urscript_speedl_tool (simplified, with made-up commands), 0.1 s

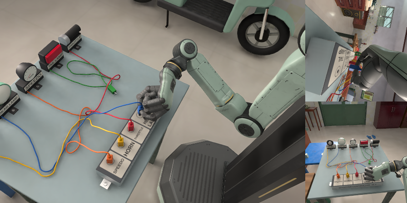R 44 740 459, -84 45 -29, 29 -7 -95, 4, tips 22 39 128, 25 70 131, 8 54 76, -14 52 68. Base. Camera 827, 10 83 55, 99 -13 0

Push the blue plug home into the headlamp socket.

speedl(in_tool([0.018, 0.005, 0.002, 0.00, 0.00, 0.00]), a=5)
rq_move(255)
set_thumb([0.000, 0.000, 0.000])
set_index([0.000, 0.000, 0.000])
set_middle([0.000, 0.000, 0.000])
set_ring([0.000, 0.000, 0.000])
set_base([0.000, 0.000, 0.00])
